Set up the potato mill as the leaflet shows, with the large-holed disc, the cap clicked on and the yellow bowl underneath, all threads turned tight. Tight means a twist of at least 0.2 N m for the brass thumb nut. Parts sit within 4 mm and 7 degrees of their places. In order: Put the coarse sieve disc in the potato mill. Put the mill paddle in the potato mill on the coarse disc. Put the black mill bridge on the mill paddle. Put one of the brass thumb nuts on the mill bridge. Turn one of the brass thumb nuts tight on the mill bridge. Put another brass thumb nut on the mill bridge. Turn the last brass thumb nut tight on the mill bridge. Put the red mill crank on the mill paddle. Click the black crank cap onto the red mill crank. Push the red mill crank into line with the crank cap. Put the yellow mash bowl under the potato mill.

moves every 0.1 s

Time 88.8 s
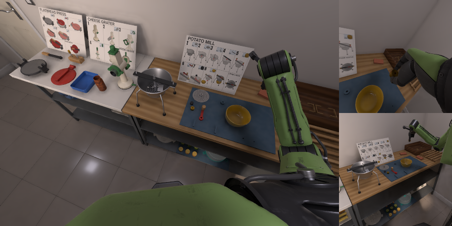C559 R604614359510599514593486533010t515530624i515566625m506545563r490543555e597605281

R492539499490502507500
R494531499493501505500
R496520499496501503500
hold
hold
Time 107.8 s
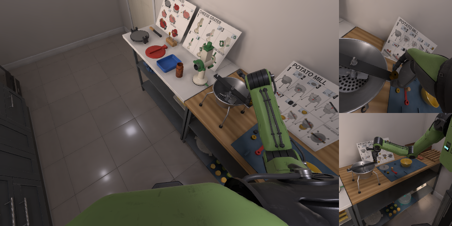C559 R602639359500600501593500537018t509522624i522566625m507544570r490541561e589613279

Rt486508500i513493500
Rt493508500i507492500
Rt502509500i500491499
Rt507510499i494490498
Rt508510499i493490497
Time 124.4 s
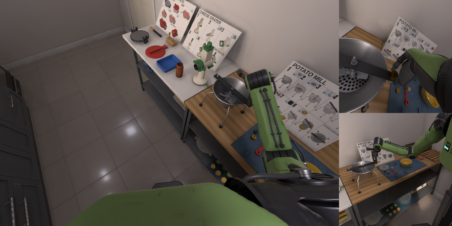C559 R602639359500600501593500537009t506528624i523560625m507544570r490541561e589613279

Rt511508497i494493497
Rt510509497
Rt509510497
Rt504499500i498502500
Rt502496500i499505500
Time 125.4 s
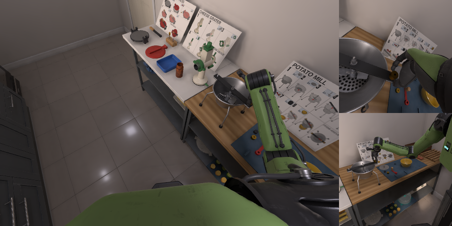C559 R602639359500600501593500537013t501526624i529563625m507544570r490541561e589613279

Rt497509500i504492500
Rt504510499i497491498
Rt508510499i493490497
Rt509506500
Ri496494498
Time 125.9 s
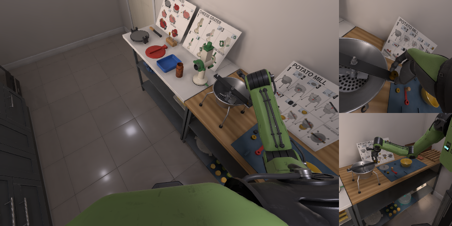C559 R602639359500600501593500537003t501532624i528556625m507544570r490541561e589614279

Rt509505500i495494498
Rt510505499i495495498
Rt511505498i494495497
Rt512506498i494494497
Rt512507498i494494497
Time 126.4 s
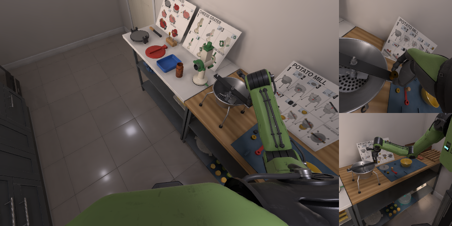C559 R602639359500600501593500537009t506528624i523560625m507544570r490541561e589613279

Rt511509498i495493497
Rt509510497i496492497
Rt504500500i496501500
Rt503497500i498504500
Rt502496500i500505500
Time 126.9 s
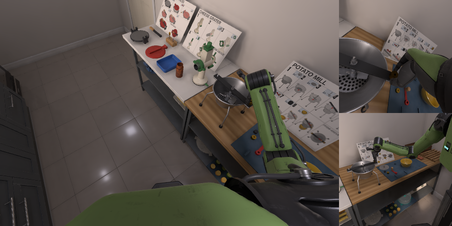C559 R602639359500600501593500537015t515524625i515564625m507544570r490541561e589614279

Rt498497500i504503500
Rt491500500i509500500
Rt485505500i513495500
Rt486508500i513493500
Rt493508499i507492499
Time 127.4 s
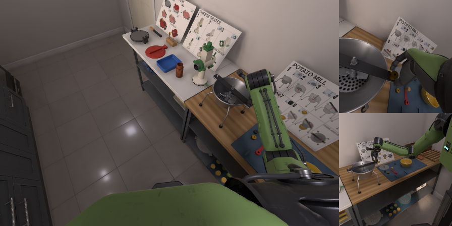C559 R602639359500600501593500537010t499528625i531561626m507544570r490541561e589613279

Rt501509499i499491498
Rt507510499i494490498
Rt508509499i493491497
Rt509506500i496494498
Rt509505500i495495498
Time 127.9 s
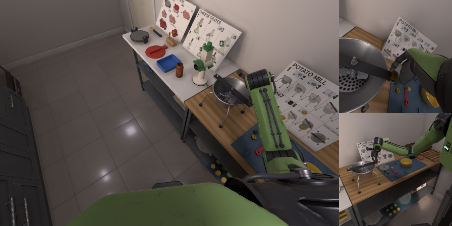C559 R602639359500600501593500537002t501532624i528555625m507544570r490541561e589614279

Rt510505499
Rt511505498i494495497
Rt511506498i494494497
Rt512507498i494494497
Rt511508498i495493497
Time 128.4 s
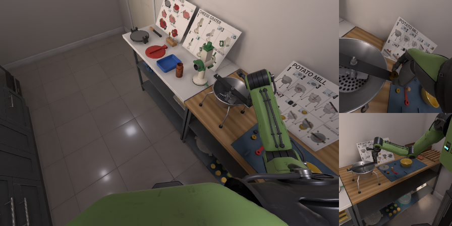C559 R602639359500600501593500537010t508527624i521560625m507544570r490541561e589613279

Rt510510498i496492497
hold
Rt503498500i498503500
Rt502495500i499505500
Rt500496500i501505500
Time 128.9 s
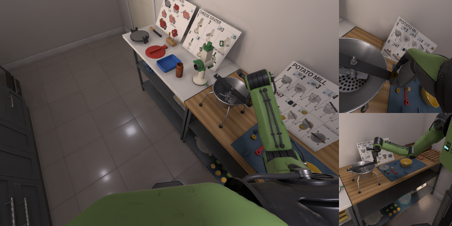C559 R602639359500600501593500537015t515524625i516564625m507544570r490541561e589614279

Rt493498500i506502500
Rt487503500i512498500
Rt485507500i514494500
Rt490508500i509492500
Rt498509499i502492499
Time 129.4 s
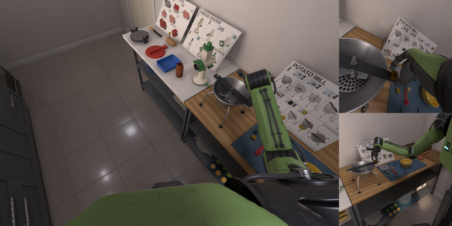C559 R602639359500600501593500537008t499529625i531560625m507544570r490541561e589614279

Rt505510499i495490498
Rt508510499i493490497
R500500500t509506500i495493498
Ri496494498
Rt510505499i496494497
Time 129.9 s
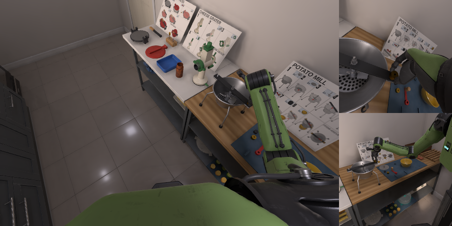C559 R602639359500600501593500537004t502531625i527557625m507544570r490541561e589614279

Rt511506498i495495497
Rt511506498i494495497
Rt511507498i493494497
Rt511508498i494493497
Rt510509498i495492498
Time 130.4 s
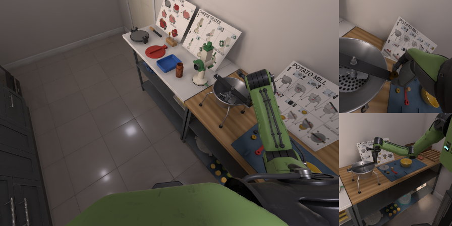C559 R602640359500600501593500537011t511527624i519561625m507544570r490541561e589614279

hold
Rt504499500i498502500
Rt502496500i499505500
Rt501496499
Rt496497500i504503500
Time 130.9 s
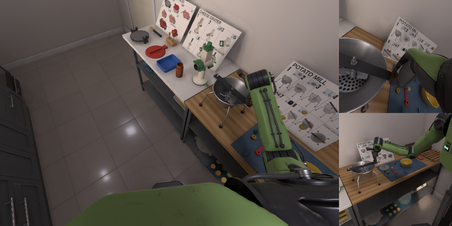C559 R602639359500600501593500537016t515523624i516565626m507544570r490541561e589614279

Rt489501500i510499500
Rt485505500i514495500
Rt487508500i512493500
Rt495509500i505492499
Rt503510499i498491498
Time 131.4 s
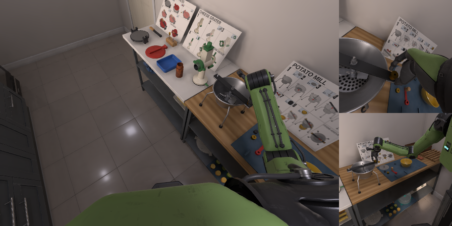C559 R602640359500600501593500537008t499529625i531559625m507544570r490541561e589614279

Rt508511499i494489497
Rt509507500
Rt509505500i495494498
hold
Rt510506499i494495498
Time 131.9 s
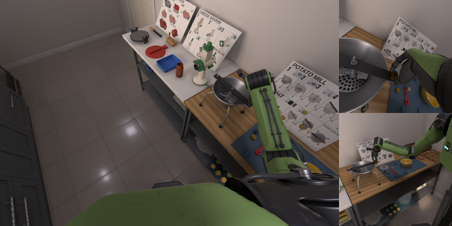C559 R602639359500600501593500537005t502531625i527557625m507544570r490541561e589614279

Rt511506498i494495497
Rt511506498i493495497
Rt512508498i494494497
Ri495493497
Rt509510497i496492497
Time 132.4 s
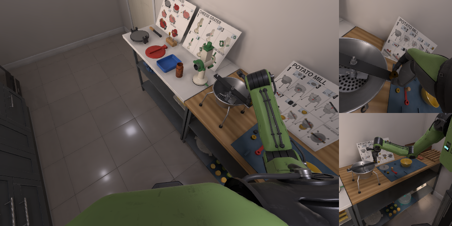C559 R602640359500600501593500537011t512527625i518561625m507544570r490541561e589614279

Rt504500499i496501500
Rt502497499i498503500
Rt501496500i500505500
Rt499497500i503504500
Rt492499500i508501500
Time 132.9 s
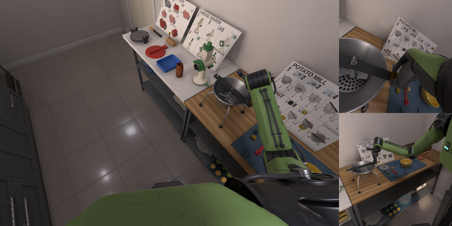C559 R602639359500600501593500537018t514522624i517566625m507544570r490541561e589614279

Rt487504500i513496500
Rt485507500i513493500
Rt492508500i508492500
Rt500509500i501492499
Rt507510500i495490498
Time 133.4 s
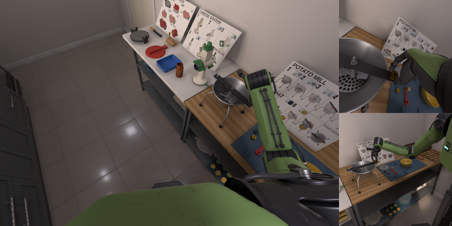C559 R602640359500600500593500537004t500531624i530556625m507544570r490541561e589614279

Rt508510499i493490497
Rt509506500i495494498
hold
Rt509505499i495495497
Rt510506498i494495497
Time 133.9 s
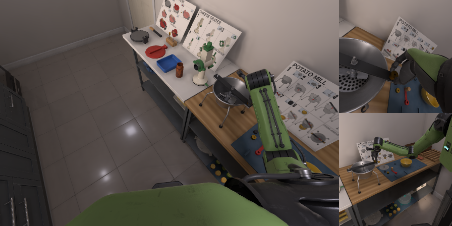C559 R602639359500600501593500537006t503530625i526557625m507544570r490541561e589614279

Rt511506498i493495497
Rt511507498i493494497
R500500500t511509497
Rt510510497i496492497
hold
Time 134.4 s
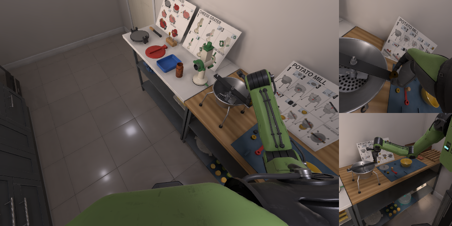C559 R602640359500600500593500537011t513526624i517561625m507544570r490541561e589614279

Rt503499500i498502500
Rt501496500i499505500
Rt499496500i500505500
Rt494498500i505503500
Rt488502500i511499500
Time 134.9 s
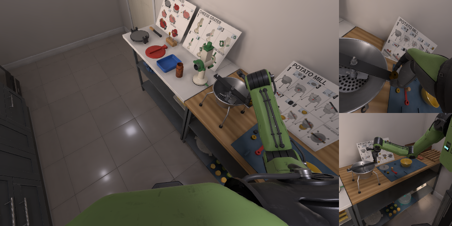C559 R602640359500600501593500537018t511522624i519566625m507544570r490541561e589614279

Rt486506500i514494500
Rt489508500i511492500
Rt497509500i504492500
Rt504510499i497491498
Rt508510499i493490497
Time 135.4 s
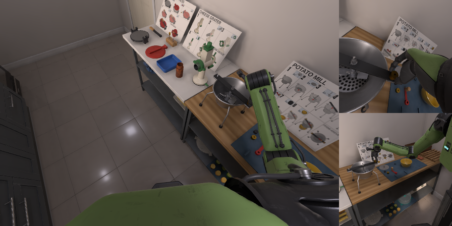C559 R602640359500600500593500537003t500532624i529556625m507544570r490541561e589614279

Rt509507500
Rt509506500i496494498
Rt509506499i495494498
Rt510506499i495495498
Rt511506498i494495497
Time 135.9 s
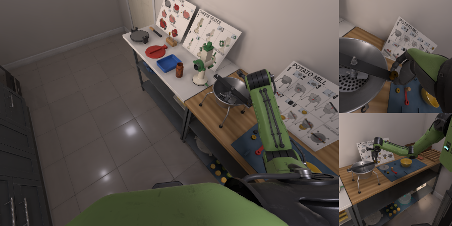C559 R602640359500600501593500537007t504529625i525558625m507544570r490541561e589614279

Rt512507498i494494497
Rt512508498i494493497
Rt511509497i495492497
Ri496492497
Rt504500500i497502500
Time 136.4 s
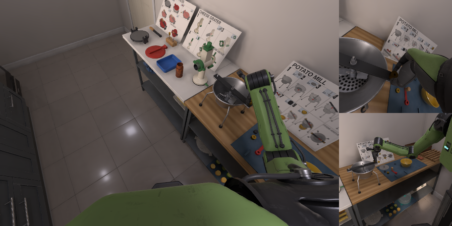C559 R602640359500600500593500537012t514526624i516561625m507544570r490541561e589614279

Rt502497500i499504500
Rt501496500i500505500
Rt497497500i503504500
Rt491500500i509500500
Rt485505500i513496500
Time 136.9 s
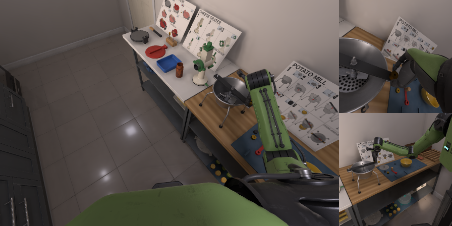C559 R602640359500600501593500537018t509522625i522566625m507544570r490541561e589614279

Rt486508500i513493500
Rt493509500i507492500
Rt501509500i499491499
Rt507510499i494489498
Rt508510499i493490497
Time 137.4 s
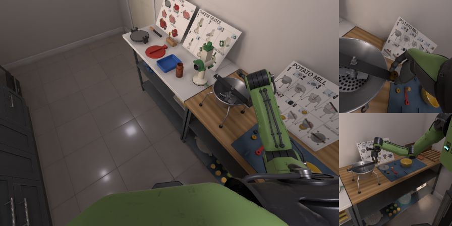C559 R602640359500600500593500537003t500532625i529555625m507544570r490541561e589614279

Rt509506499i495494498
Rt509505499
Rt510505499i495495497
Rt511506499i494495497
Rt512507498i494495497
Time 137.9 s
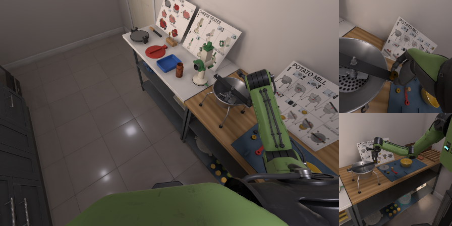C559 R602640359500600501593500537008t505528625i524559625m507544570r490541561e589614279

Rt512508498i494494497
Rt511509497i495493497
Rt509510497i495492497
Rt507510497
Rt502498500i498503500
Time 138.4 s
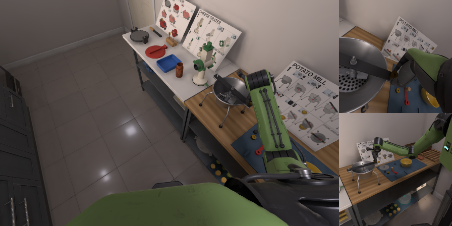C559 R602640359500600500593500537012t515526624i515561625m507544570r490541561e589614278

Rt501496500i500506500
Rt499496500i502505500
Rt494499500i507502500
Rt487503500i512497500
Rt485507500i513493500
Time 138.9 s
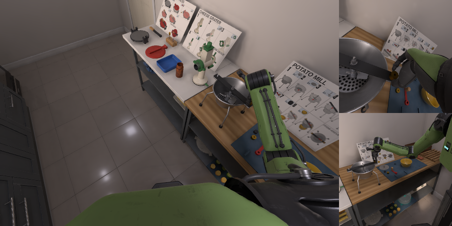C559 R602640359500600501593500537017t509523624i523566625m507544570r490541561e589614279

Rt490508500i509492500
Rt498509499i502492499
Rt505510499i496491498
Rt508510499i493490497
Rt509506500i495493498
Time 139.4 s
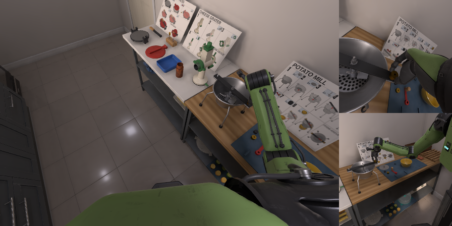C559 R602640359500600501593500537003t501532624i528556625m507544570r490541561e589614279

Rt509506500i496494498
Rt510505499i496494497
Rt510505499i494495497
Rt511506498i493495497
Rt511507498i493494497
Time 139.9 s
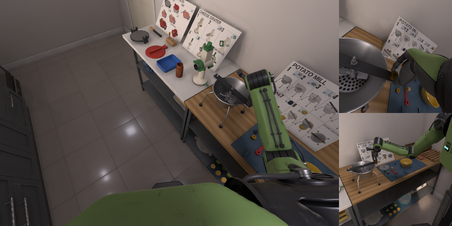C559 R602640359500600501593500537009t506528624i523560625m507544570r490541561e589614279

Rt512508498i495493498
Ri496492497
Rt508510497
Rt503499500i497502500
Rt502496500i499505500
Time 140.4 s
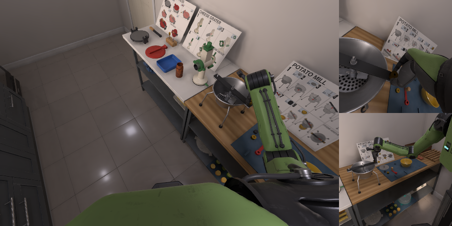C559 R602640359500600500593500537012t514526624i516562625m507544570r490541561e589614279

Rt501496500i500505500
Rt497498500i504503500
Rt490501500i510499500
Rt485506500i513495500
Rt487508500i512493500
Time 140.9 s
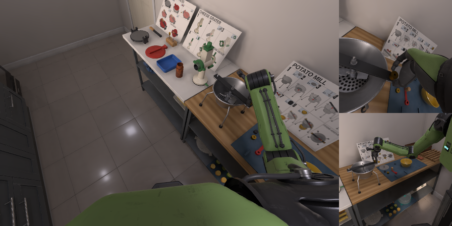C559 R602640359500600501593500537013t502525625i528563625m507544570r490541561e589614279

Rt494508499i505492499
Rt503509499i498491498
Rt508510499i494489497
Rt509507500
Rt509506500i496494499
Ri495495498
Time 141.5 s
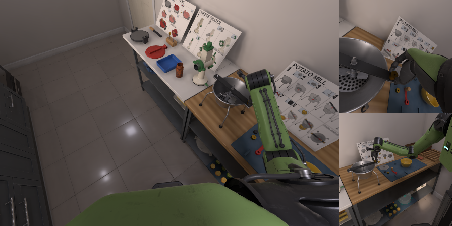C559 R602640359500600501593500537003t502532624i529555625m507544570r490541561e589614279

Rt510505499i494495498
Rt511505498i494495497
R500501500t512506498i494494497
Rt512507498i494494497
Rt511509498i494493497
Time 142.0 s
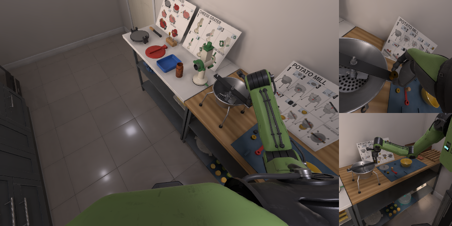C559 R602640359500600501593500537009t507528624i523560625m507544570r490541561e589614279

Rt510510498i495492497
Rt505500500i496501500
Rt503497500i499503500
Rt502496500i500505500
Rt498497500i502504500
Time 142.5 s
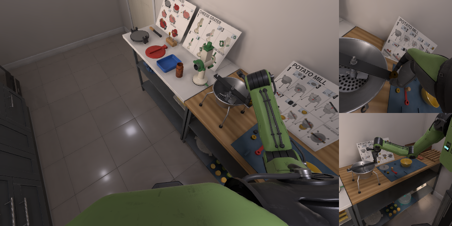C559 R602640359500600501593500537016t515524625i516564625m507544570r490541561e589614279

Rt492500500i508501500
Rt486504500i512496500
Rt486507500i514493500
Rt492508499i508492499
Rt500509499i501492499
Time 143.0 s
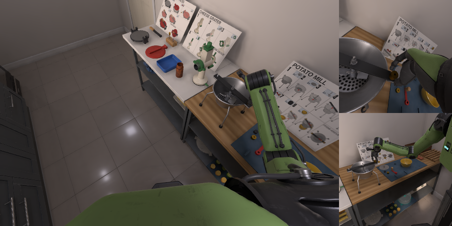C559 R602640359500600501593500537009t499528625i531560625m507544570r490541561e589614279

Rt506510499i495490498
Rt508510499i493490497
Rt509506500i495494498
Ri495494498
Rt509505499i495495497
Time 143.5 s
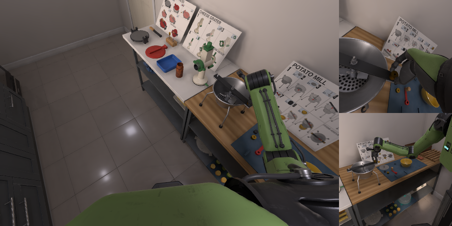C559 R602640359500600501593500537004t502532624i527556625m507544570r490541561e589614279

Rt510506499i494495497
Rt511506498i494494497
Rt512507498i494494497
Rt512508497i495493497
Ri496492497
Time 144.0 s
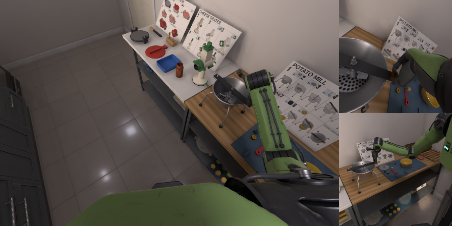C559 R602640359500600501593500537010t508527624i520561625m507544570r490541561e589614278

Rt509510497
Rt503499500i498502500
Rt501496500i499505500
Rt500496500i500505500
Rt495498500i505503500
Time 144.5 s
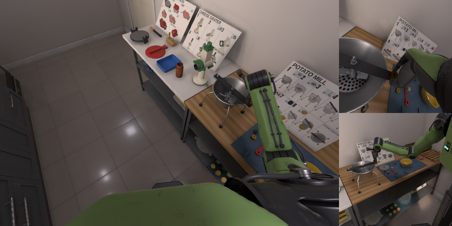C559 R602640359500600501593500537017t515523624i516565625m507544570r490541561e589614278

Rt489502500i511498500
Rt485506500i514494500
Rt489508500i511492500
Rt496509500i504492500
Rt504510499i497491498
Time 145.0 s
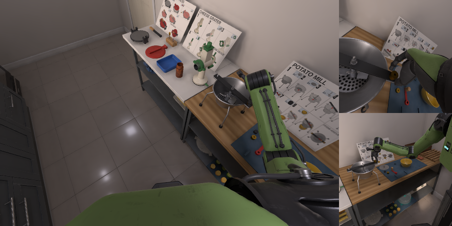C559 R602640359500600501593500537009t499528624i531560625m507544570r490541561e589614279

Rt508511499i493490497
Rt509506500
Ri495494498
Rt509505500i495494498
Rt510505499i495495498
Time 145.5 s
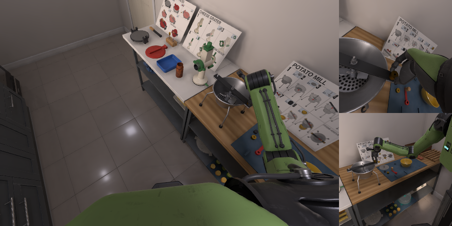C559 R602640359500600501593500537004t502531625i527557625m507544570r490541561e589614279

Rt511506498i494495497
Rt512507498i494494497
Rt512508498i494493497
Ri495492497
Rt509510497
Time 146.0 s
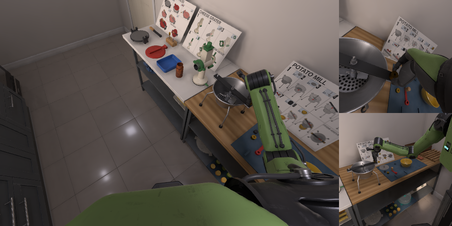C559 R602640359500600501593500537011t511526625i518561625m507544570r490541561e589614279

Rt505500500i497501500
Rt503497499i499504500
Rt501496500i499505500
Rt497497500i503503500
Rt491500500i509500500
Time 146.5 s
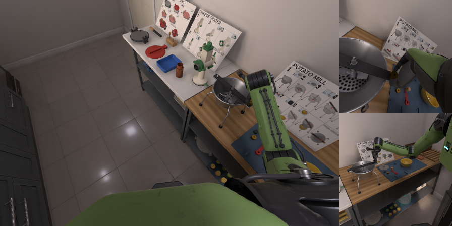C559 R602640359500600501593500537018t514522624i516566625m507544570r490541561e589614278

Rt486505500i514496500
Rt486508500i513493500
Rt493509499i507492499
Rt501509499i499491498
Rt507510499i494490497
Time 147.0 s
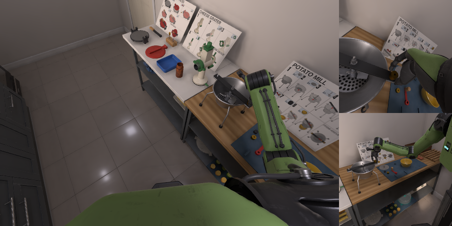C559 R602640359500600501593500537004t499532624i531557625m507544570r490541561e589614279

Rt508509500i493491498
Rt509506500i495494499
Rt509505500
Rt510505499i495495497
Rt511505499i494495497
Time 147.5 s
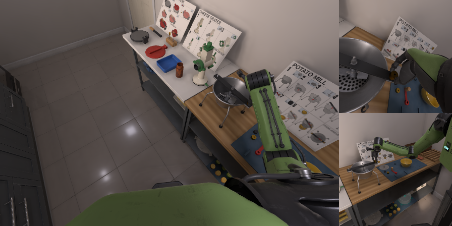C559 R602640359500600501593500537004t503531624i527557626m507544570r490541561e589614279

Rt512506498i494495497
Rt512507498i494494497
Rt511508497i494493497
Rt510509497
hold
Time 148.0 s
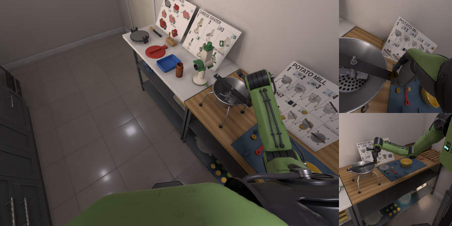C559 R602640359500600501593500537012t511526624i518561625m507544570r490541561e589614278

Rt503499500i498503500
Rt502496500i499505500
Rt500496500i501505500
Rt494499500i507502500
Rt487503500i512498500
